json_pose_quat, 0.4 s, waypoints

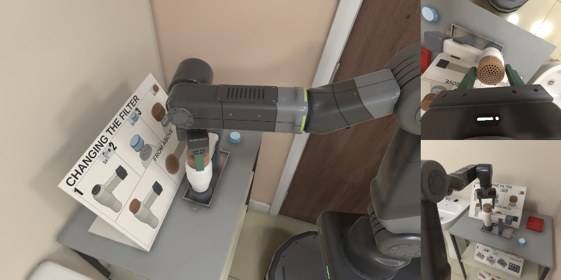R 570 -97 1035, 0 0 -100, -24 97 0, 66. Base. Camera 488 311 1558, 8 -66 -75, -99 -10 -2
{"arm": {"position": [0.570, -0.097, 1.035], "rotation": [0.000, -0.119, 0.993, -0.001], "gripper": 0.066}, "base": [0.000, 0.000, 0.000]}

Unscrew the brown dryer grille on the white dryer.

{"arm": {"position": [0.570, -0.097, 1.034], "rotation": [-0.001, 0.329, 0.944, -0.002]}}
